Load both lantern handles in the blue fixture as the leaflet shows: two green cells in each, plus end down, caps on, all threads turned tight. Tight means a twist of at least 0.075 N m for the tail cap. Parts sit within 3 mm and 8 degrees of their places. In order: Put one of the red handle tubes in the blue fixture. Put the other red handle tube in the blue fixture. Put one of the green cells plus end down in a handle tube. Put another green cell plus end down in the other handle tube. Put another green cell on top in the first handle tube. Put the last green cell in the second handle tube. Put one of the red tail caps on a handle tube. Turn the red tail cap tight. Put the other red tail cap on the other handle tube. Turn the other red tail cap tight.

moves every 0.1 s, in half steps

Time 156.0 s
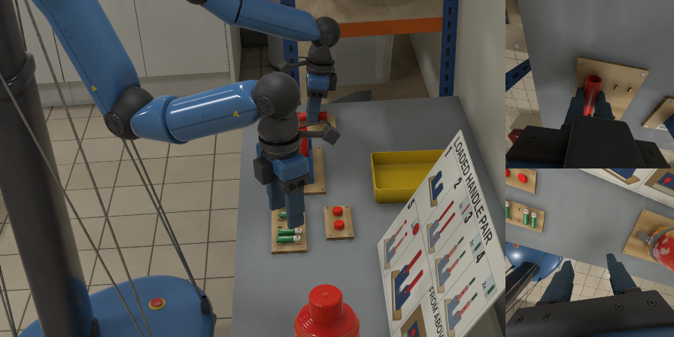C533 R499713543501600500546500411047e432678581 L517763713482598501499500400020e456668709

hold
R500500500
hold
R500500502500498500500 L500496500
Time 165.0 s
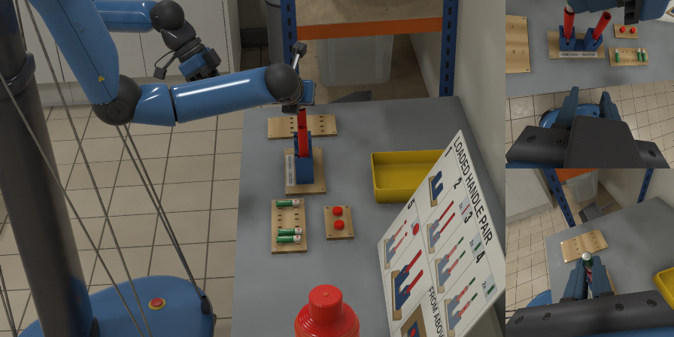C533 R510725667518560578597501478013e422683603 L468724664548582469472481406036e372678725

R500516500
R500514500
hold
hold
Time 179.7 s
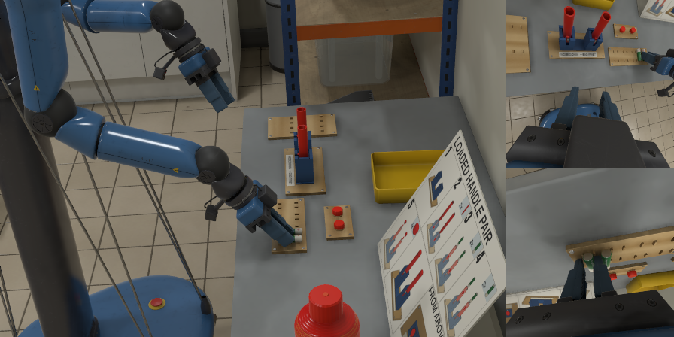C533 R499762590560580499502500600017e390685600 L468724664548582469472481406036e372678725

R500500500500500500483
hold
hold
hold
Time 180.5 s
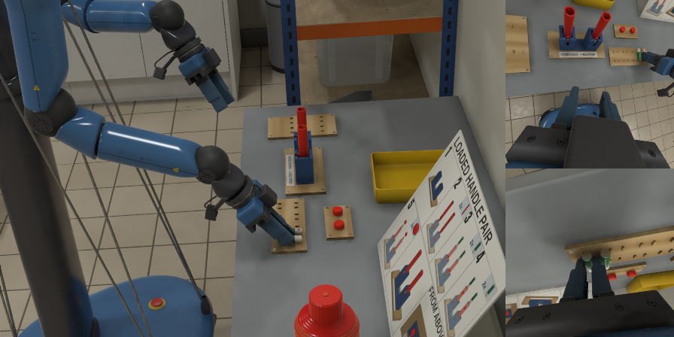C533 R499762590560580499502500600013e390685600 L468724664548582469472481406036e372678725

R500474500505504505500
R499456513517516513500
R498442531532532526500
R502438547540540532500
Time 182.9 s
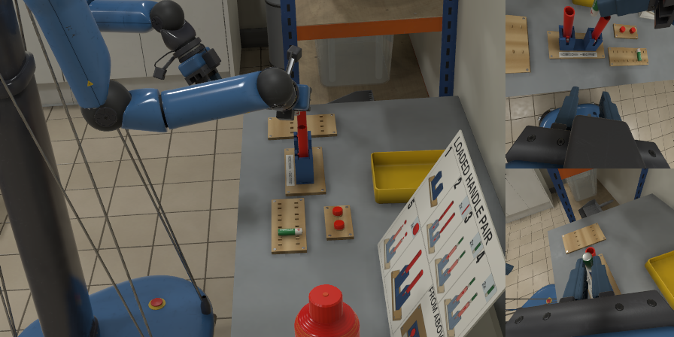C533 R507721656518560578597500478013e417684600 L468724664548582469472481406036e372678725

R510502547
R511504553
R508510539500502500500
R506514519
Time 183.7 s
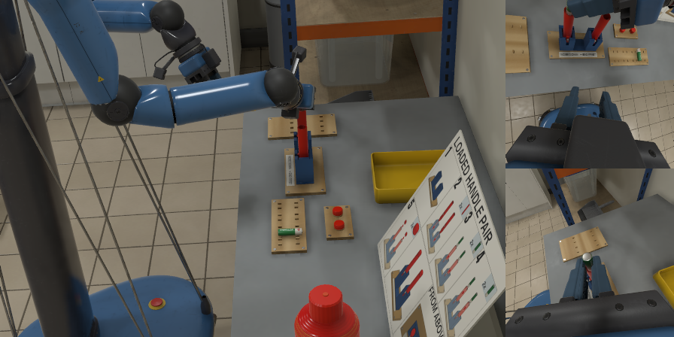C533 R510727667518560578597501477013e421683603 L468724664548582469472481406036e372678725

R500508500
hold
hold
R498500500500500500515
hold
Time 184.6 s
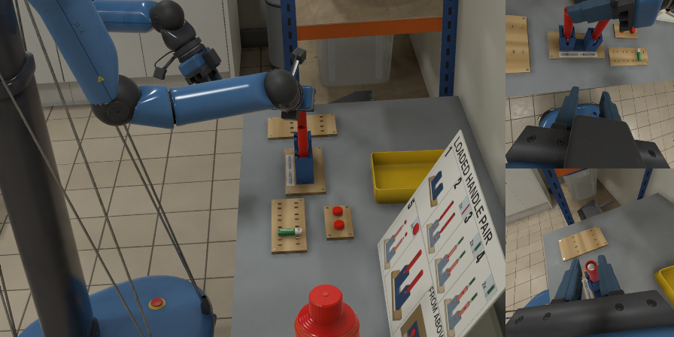C533 R510727667518560578597500477028e421683603 L468724664548582469472481406036e372678725

R493482469494496491500
R491484447480490472500
R487494429466484454500
R485506421458478450500
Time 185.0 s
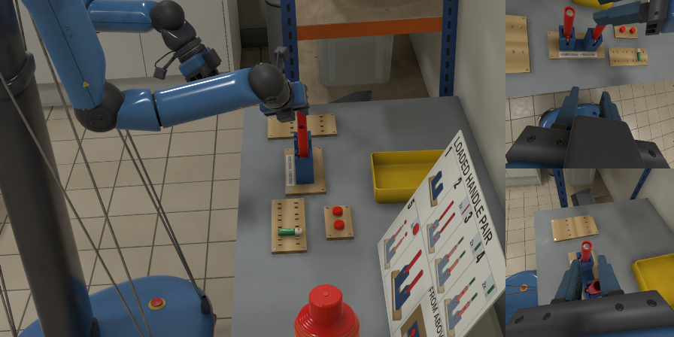C533 R508725656525567570597478486028e414684601 L468724664548582469472481406036e372678725

R485518419455474450500
R487526419453470453500
R487530419452470455500
R485532421448468458500
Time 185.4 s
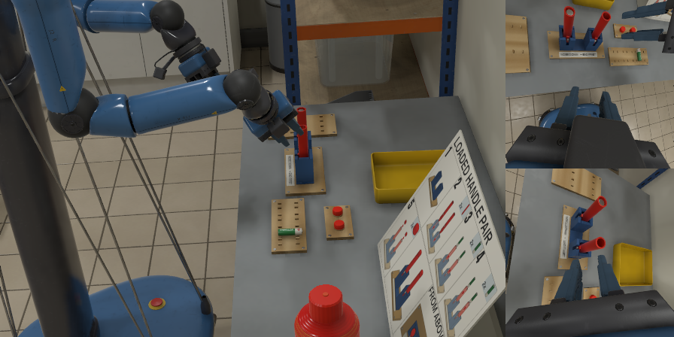C533 R503731635540578548579444525028e402685598 L468724664548582469472481406036e372678725

R483536422446466460500
R484538424445464465500
R484538426444462469500
R484540426443462473500
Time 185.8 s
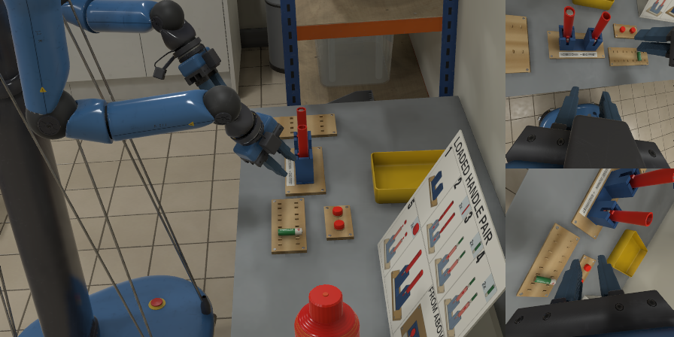C533 R500738621549582529555445563028e392685598 L468724664548582469472481406036e372678725

R484544426442462476500
R484546428442460480500
R485546432443460482500
R485544440446464485500
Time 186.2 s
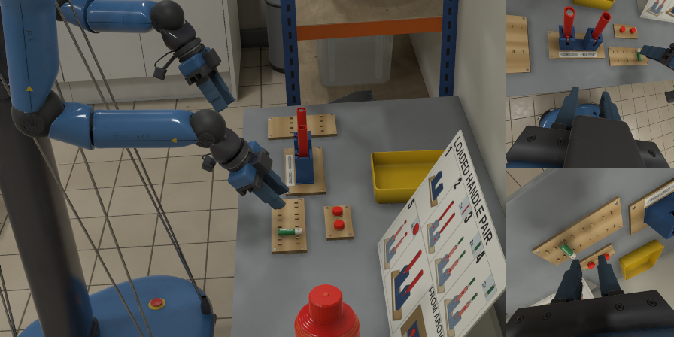C533 R497748605557582510523473594028e385684598 L468724664548582469472481406036e372678725

R488542452453468490500
R493530467466478495500
R495518478479486496500
R498508490
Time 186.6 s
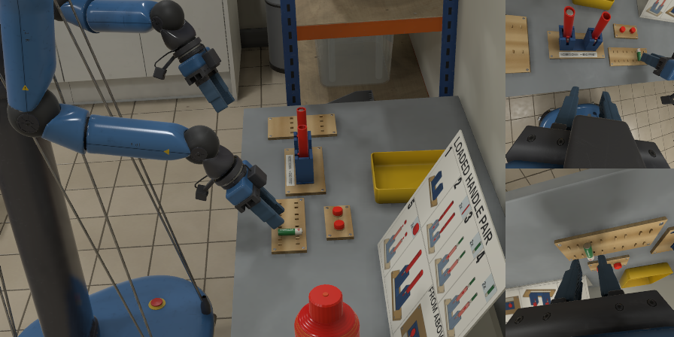C533 R494755597560580498503500600028e383684599 L468724664548582469472481406036e372678725

hold
hold
R506508501
R515518501
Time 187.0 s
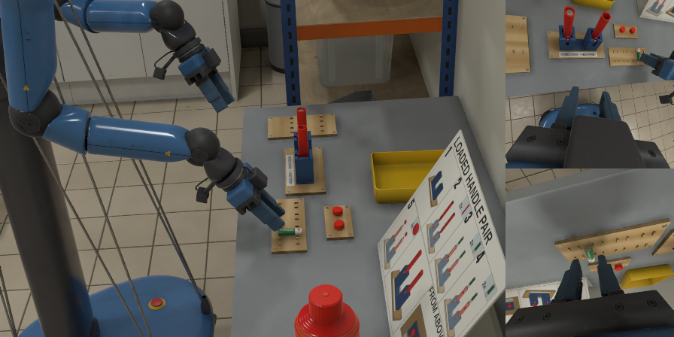C533 R495755597560580498504500600028e383684599 L468724664548582469472481406036e372678725

R523524501
R525528501
R520524500
R510516500
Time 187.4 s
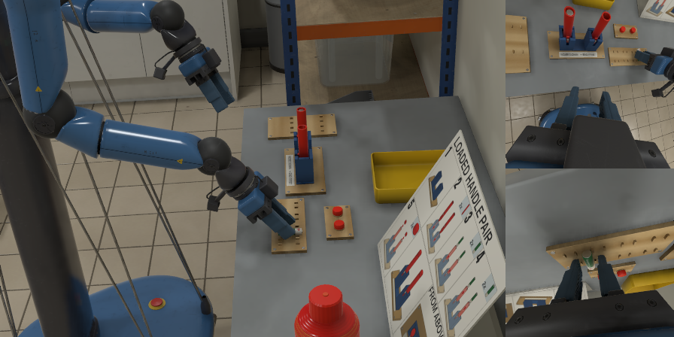C533 R500761597560580498504500600028e390685599 L468724664548582469472481406036e372678725

R504506499
hold
R500500500
hold
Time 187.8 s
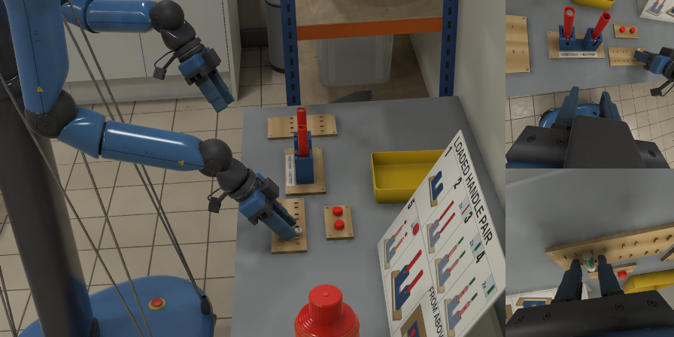C533 R500762597560580498504500600028e391685599 L468724664548582469472481406036e372678725

R500500500498500500472
hold
hold
hold
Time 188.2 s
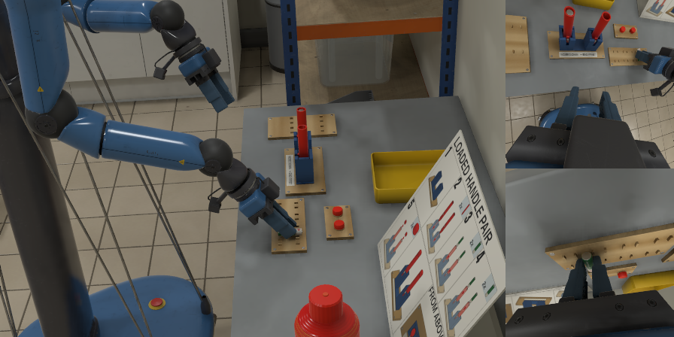C533 R500762597560580497504500600013e391685598 L468724664548582469472481406036e372678725

hold
hold
R500496500502502502500
R500484500505504503500
R500470502510508506500
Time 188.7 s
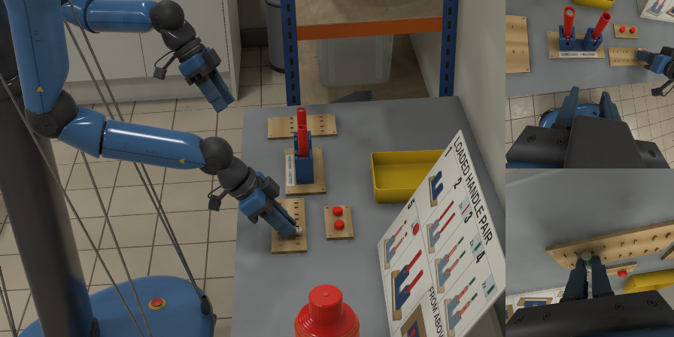C533 R500761596559580498505499600013e391685598 L468724664548582469472481406036e372678725

R498460511524524515500
R496456519538538525500
R498456527545544529500
R501456533548546531500
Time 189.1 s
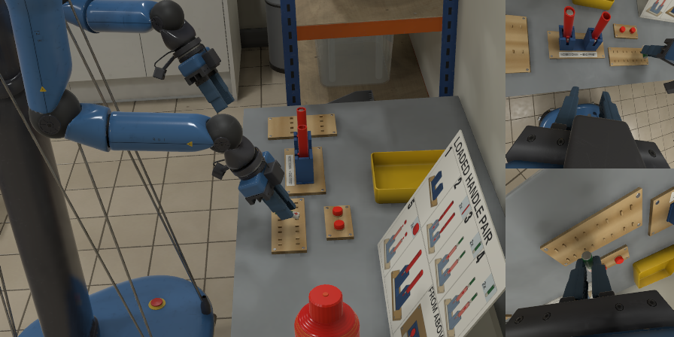C533 R500751600547588506531477592013e394685599 L468724664548582469472481406036e372678725

R502458538548546533500
R503458542548546533500
R501458545548546531500
R502458547548546531500
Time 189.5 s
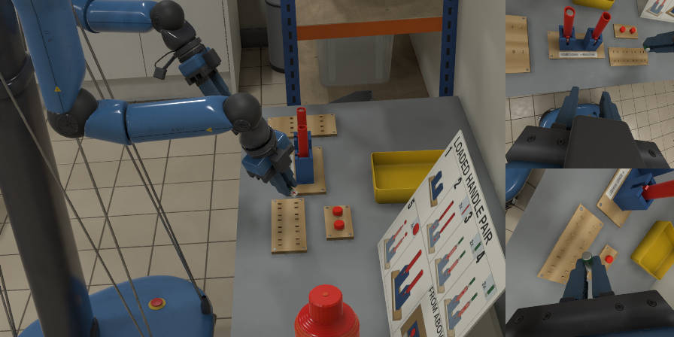C533 R500742609531592526567460562013e402685598 L468724664548582469472481406036e372678725

R504460546548546531500
R506460548548546531500
R504462548548546531500
R506460548548544531500
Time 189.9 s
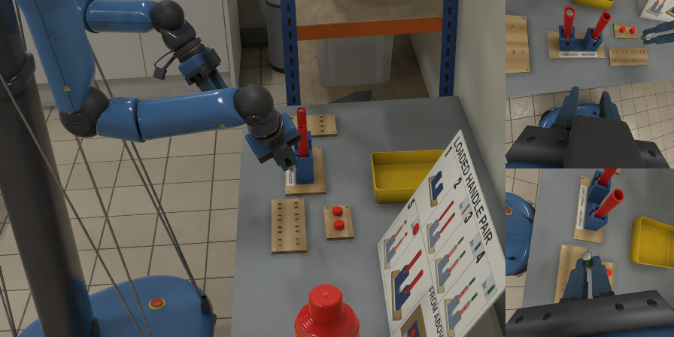C533 R501734618524586546589462525013e408685598 L468724664548582469472481406036e372678725

R507460550549544530500
R509460549547546529500
R510464545543544528500
R509468541540538526500
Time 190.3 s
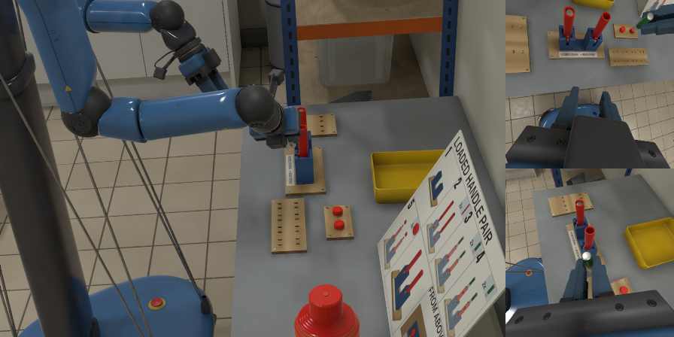C533 R503725630527569567596486477013e408685598 L468724664548582469472481406036e372678725

R504476530530528518500
R502484518519518510500
R502492508509508504500
R502498502502502502500
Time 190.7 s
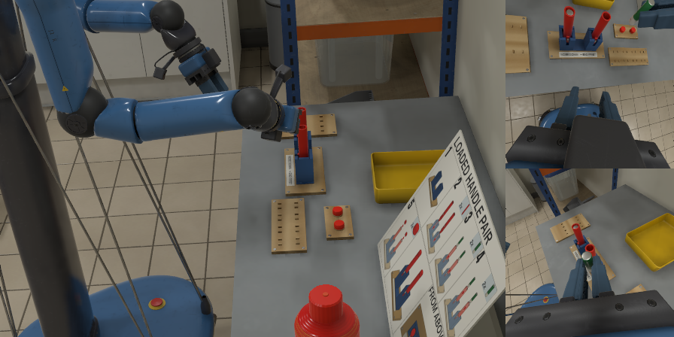C533 R504721635531561573592500462013e406685598 L468724664548582469472481406036e372678725

hold
R500500500
R500500502
R505500515
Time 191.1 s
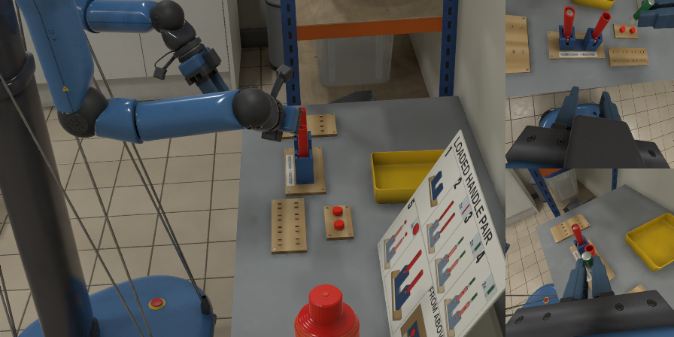C533 R504721635531560574592500461013e406685598 L468724664548582469472481406036e372678725

R510500528
R517502541
R521504549
R517508539
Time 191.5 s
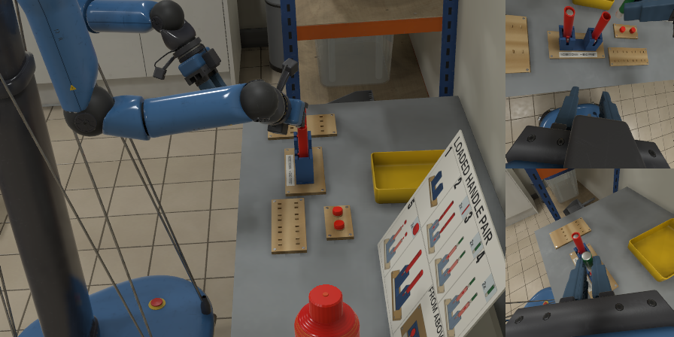C533 R508722644531560574592500461013e410685599 L468724664548582469472481406036e372678725

R509514523500502500500
R504518509
R500516502
R500516500
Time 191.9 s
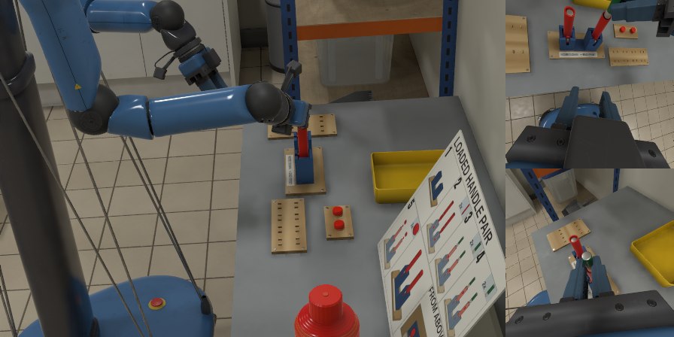C533 R509726647531560573592500461013e411685599 L468724664548582469472481406036e372678725

R500514500
R500508500
hold
hold
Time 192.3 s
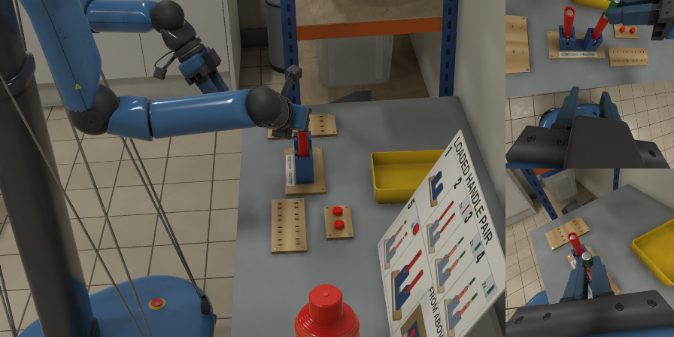C533 R509728647531560573592500461013e411685599 L468724664548582469472481406036e372678725

hold
R500500500500500500521
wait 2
R500498500
hold
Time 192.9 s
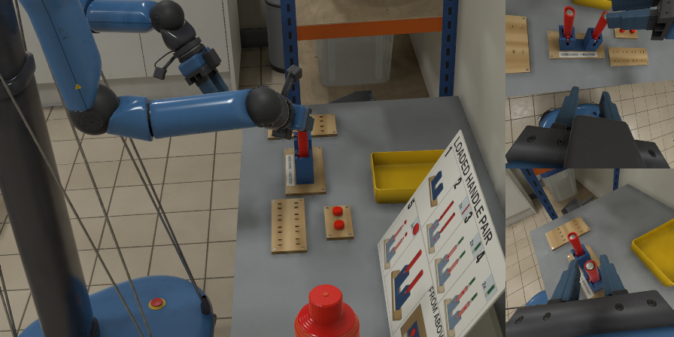C533 R509728647531560573592500461034e411685599 L468724664548582469472481406036e372678725

hold
R497496495500498500500
R492488483500494498500
R490484472494478491500
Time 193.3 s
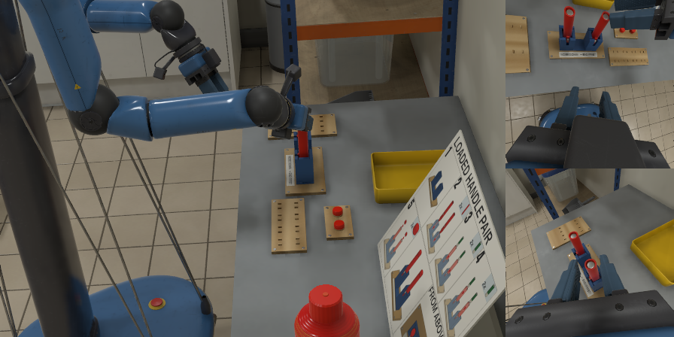C533 R509726645530560574593499462034e411685599 L468724664548582469472481406036e372678725

R490488461483452479500
R497500456478432472500
R505516456475424471500
R512528459475422471500
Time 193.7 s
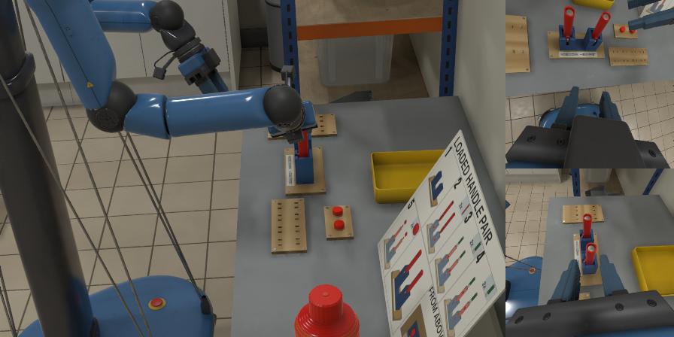C533 R507727636509568573597479508034e423683597 L468724664548582469472481406036e372678725

R514534460475422469500
R516536462475422469500
R519538463475424469500
R521538465475424469500
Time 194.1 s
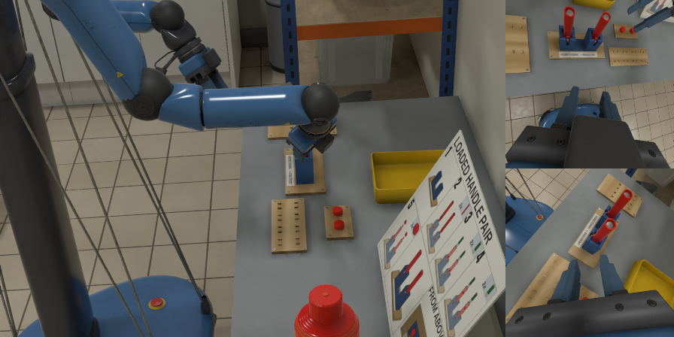C533 R511735627487581557568465565034e439677597 L468724664548582469472481406036e372678725

R522540467475424469500
R525540466475424469500
R527542465475422469500
R528540467475422469500
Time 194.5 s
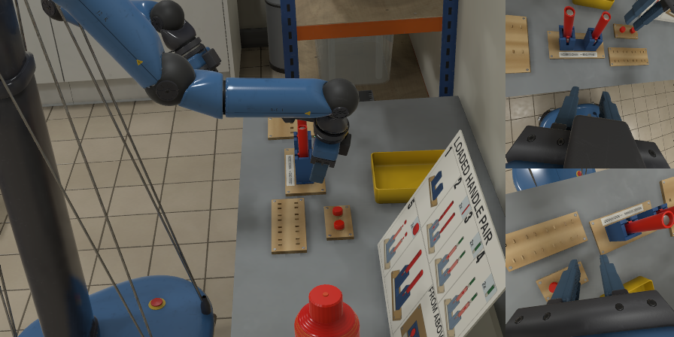C533 R517744620481593530511471595034e449671600 L468724664548582469472481406036e372678725

R530540469474424467500
R529538471477430468500
R528532476480438474500
R521524483483452479500
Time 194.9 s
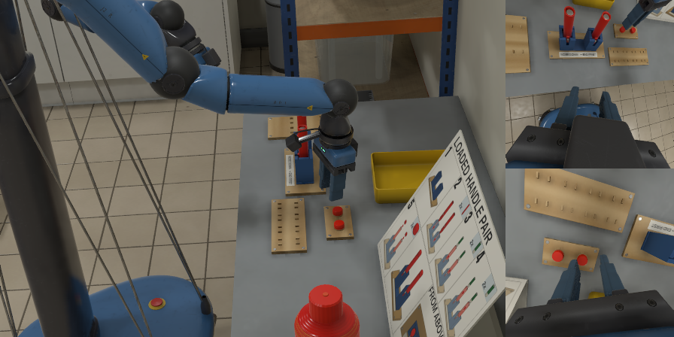C533 R522752614491599508461489591034e451670603 L468724664548582469472481406036e372678725

R514516489488468484500
R507510494494482491500
hold
hold
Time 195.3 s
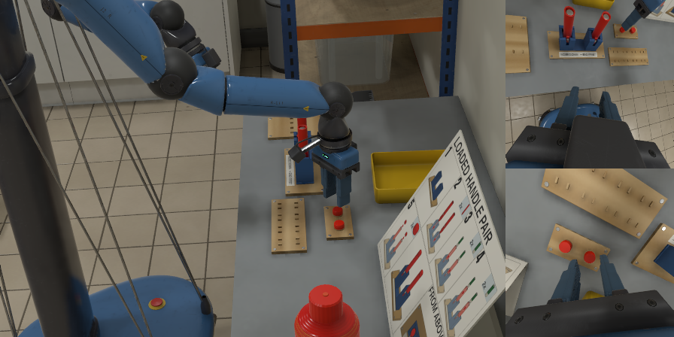C533 R525755612500600500441500581034e449671604 L468724664548582469472481406036e372678725

hold
R500508500
R502520500
R502530500
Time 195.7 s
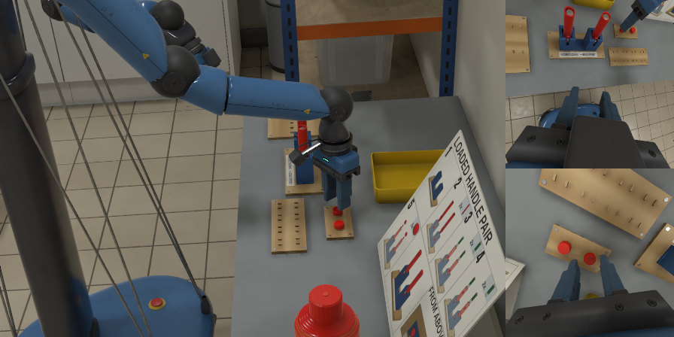C533 R525758612500600500441500581034e451671604 L468724664548582469472481406036e372678725

R500534500
R500526500
R500518500
hold
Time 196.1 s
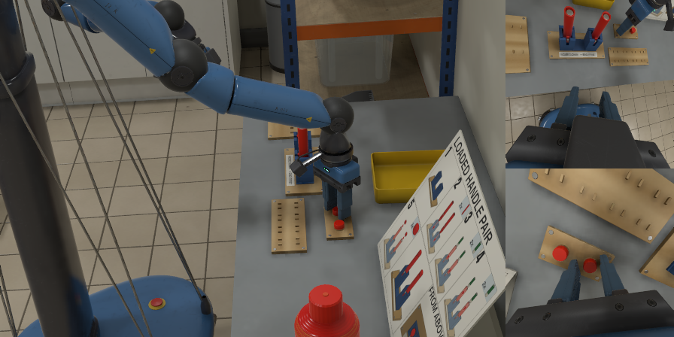C533 R525763612500600500441500581034e454668604 L468724664548582469472481406036e372678725

hold
hold
R498500500500500500466
hold
hold
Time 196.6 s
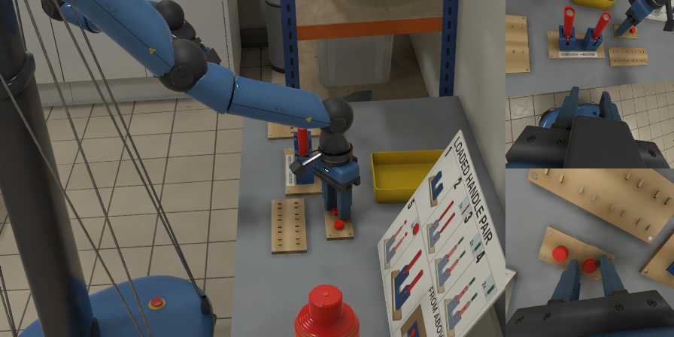C533 R525763612500600500441500581034e454668604 L468724664548582469472481406036e372678725

hold
hold
hold
hold
hold
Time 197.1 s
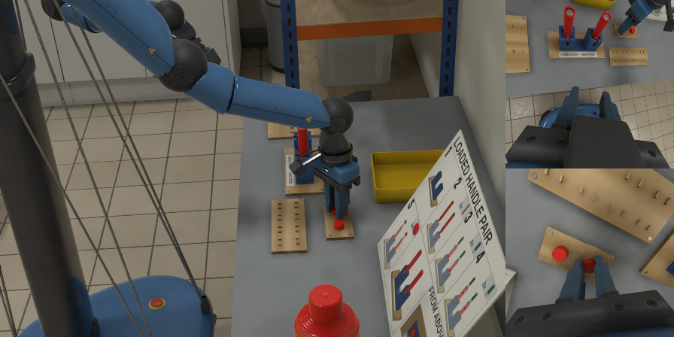C533 R525763612500600500441500581020e454668604 L468724664548582469472481406036e372678725

R500492500500498500500
R500478500500492500500
R499462504500476500500
R496446511500450500500
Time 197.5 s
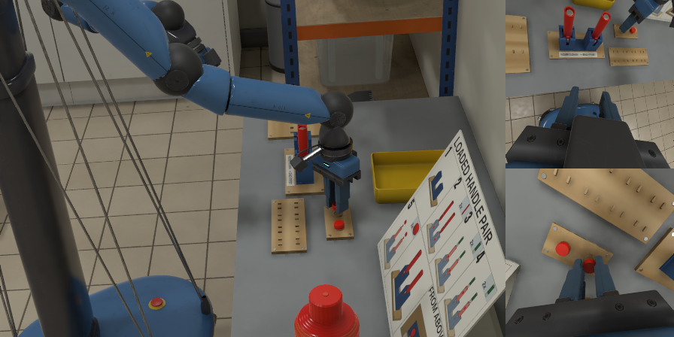C533 R525759612500600500434500576020e451670604 L468724664548582469472481406036e372678725

R492436520500428500500
R488434531500418500500
R486436540500416500500
R483440547498416500500
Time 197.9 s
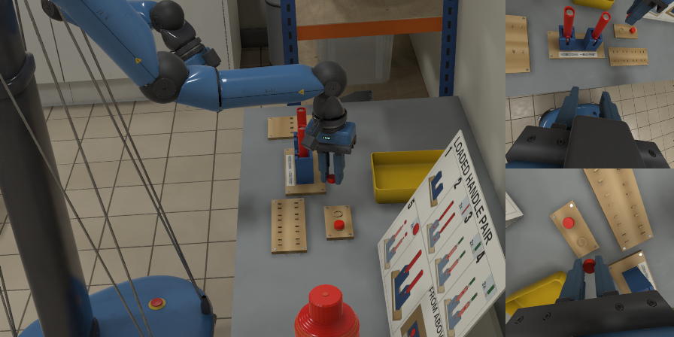C533 R523744619501600500404501527020e444674606 L468724664548582469472481406036e372678725

R483446553498414502500
R482450557500414502500
R480452560500414500500
R478456560500416500500
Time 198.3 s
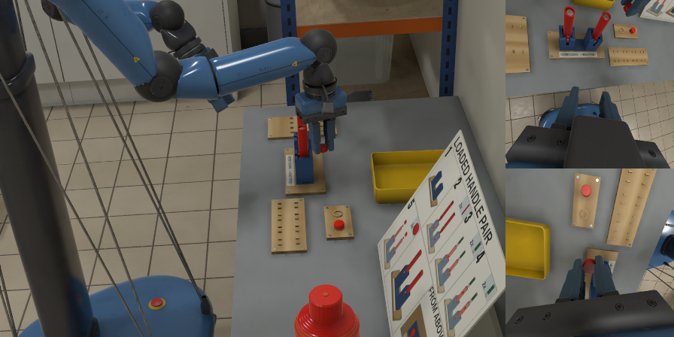C533 R519733631501600500408500462020e441675610 L468724664548582469472481406036e372678725

R479462562500416502500
R477466566500416502500
R478470568500416500500
R476474569500414500500
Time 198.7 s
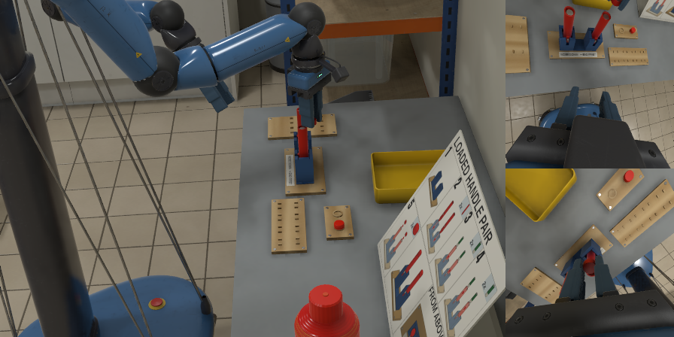C533 R514725645500600499449500414020e441675615 L468724664548582469472481406036e372678725

R476482569500416502500
R476490571502418502500
R477500564502424500500
R481510553500438500500
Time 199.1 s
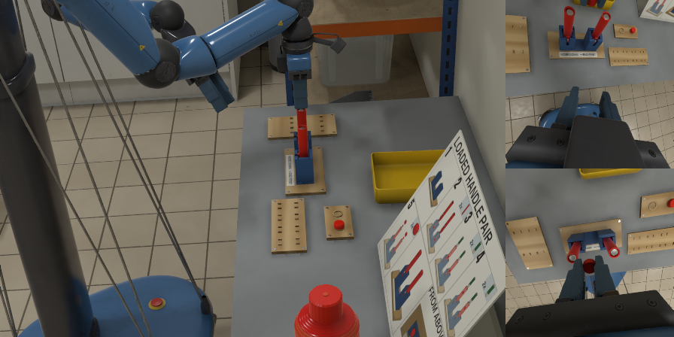C533 R509723660500600500509500400020e440673621 L468724664548582469472481406036e372678725

R488512537500454500500
R492510522502470500500
R496506511502484500500
hold
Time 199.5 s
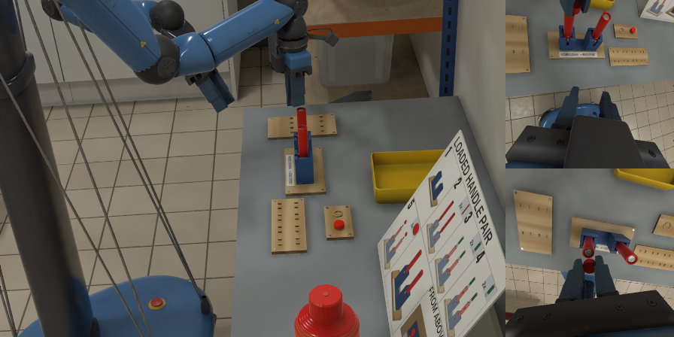C533 R507725666500600500534500406020e440673623 L468724664548582469472481406036e372678725

R500500500
hold
hold
R511502504500498500500
R520506506
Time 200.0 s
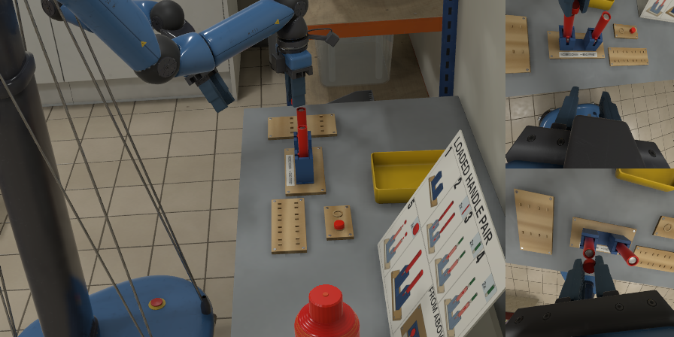C533 R508726667500600500535500406020e441672624 L468724664548582469472481406036e372678725

R515512505500498500500
R507516503
R502516500
R500514498500504500500
